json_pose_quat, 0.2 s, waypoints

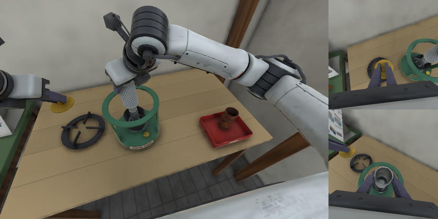R 520 33 289, 53 31 -79, 50 -87 0, 57. L 522 256 271, 57 -8 -82, -15 -99 -1, 14. Base. Head -13 50. Camera 145 -17 584, 63 -14 -77, -22 -98 0
{"right": {"position": [0.520, 0.033, 0.289], "rotation": [0.085, -0.915, -0.243, -0.311], "gripper": 0.057}, "left": {"position": [0.522, 0.256, 0.271], "rotation": [0.018, 0.951, -0.074, 0.299], "gripper": 0.014}, "base": [0.000, 0.000, 0.000], "head": [-0.223, 0.873]}

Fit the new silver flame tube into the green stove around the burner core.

{"right": {"position": [0.520, 0.033, 0.279], "rotation": [0.086, -0.914, -0.246, -0.312], "gripper": 0.047}, "left": {"gripper": 0.000}, "head": [-0.221, 0.871]}
